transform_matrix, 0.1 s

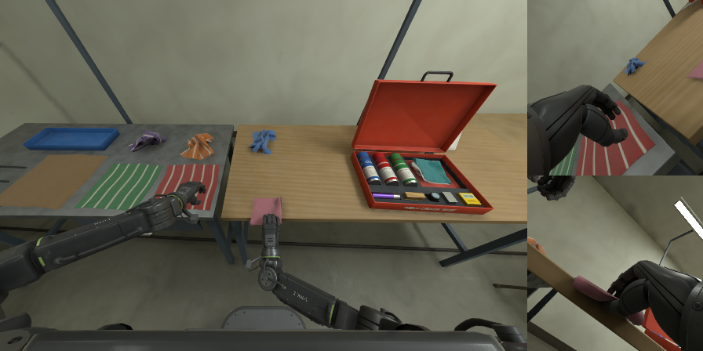R 453 -10 13, 91 1 -42, 42 1 91, 8, tips 13 26 105, 18 48 106, 3 45 106, -10 48 102, -24 51 92. L 496 232 102, 33 -6 -94, -92 17 -34, 24, tips 12 -21 104, 18 -58 105, 3 -57 105, -10 -58 102, -23 -60 91. Base. Head 0 49. Camera 130 2 637, 66 0 -75, 0 -100 0
right matrix: -0.010 0.421 0.907 0.453 1.000 0.005 0.009 -0.010 -0.001 0.907 -0.421 0.013; gripper: 0.008; thumb: 0.013 0.026 0.105; index: 0.018 0.048 0.106; middle: 0.003 0.045 0.106; ring: -0.010 0.048 0.102; little: -0.024 0.051 0.092
left matrix: -0.183 -0.925 0.333 0.496 -0.983 0.173 -0.061 0.232 -0.002 -0.339 -0.941 0.102; gripper: 0.024; thumb: 0.012 -0.021 0.104; index: 0.018 -0.058 0.105; middle: 0.003 -0.057 0.105; ring: -0.010 -0.058 0.102; little: -0.023 -0.060 0.091
base: 0.000 0.000 0.000
head: 0.002 0.851

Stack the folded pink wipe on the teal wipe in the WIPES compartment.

right matrix: -0.010 0.422 0.907 0.450 1.000 0.005 0.009 -0.010 -0.001 0.907 -0.422 0.010; gripper: 0.001; thumb: 0.013 0.033 0.104; index: 0.018 0.042 0.105; middle: 0.003 0.039 0.105; ring: -0.010 0.043 0.102; little: -0.023 0.045 0.092
left matrix: -0.183 -0.925 0.333 0.495 -0.983 0.173 -0.061 0.232 -0.001 -0.339 -0.941 0.102; index: 0.018 -0.057 0.105; middle: 0.004 -0.058 0.105
head: 0.004 0.850
